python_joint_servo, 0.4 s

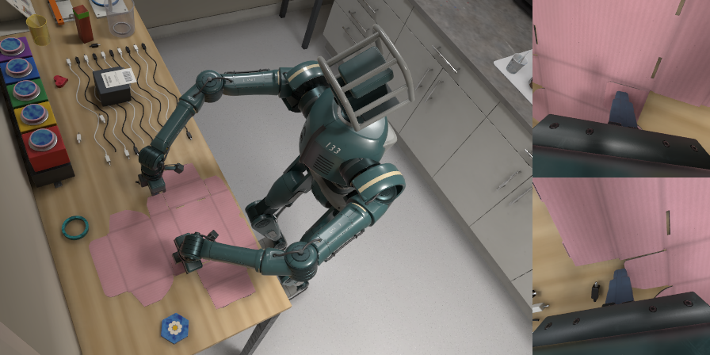R joints 86 22 -104 58 -85 75 -145, 587 -181 17, -1 -1 -100, 0 100 -1, 0. L joints 85 20 -105 61 -73 64 -142, 580 85 21, 1 -26 -96, -2 96 -26, 0. Torso joints 416. Base. Camera 801 602 1415, -36 -42 -83, -89 43 17
right.servo_j([1.497, 0.391, -1.822, 1.012, -1.479, 1.316, -2.529])
right.gripper.move(0.000)
left.servo_j([1.492, 0.342, -1.824, 1.058, -1.281, 1.116, -2.481])
left.gripper.move(0.000)
torso.move(0.416)
base.move(0.000, 0.000, 0.000)

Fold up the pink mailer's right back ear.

right.servo_j([1.545, 0.379, -1.801, 1.031, -1.456, 1.370, -2.505])
left.servo_j([1.484, 0.337, -1.825, 1.048, -1.281, 1.110, -2.488])
left.gripper.move(0.001)
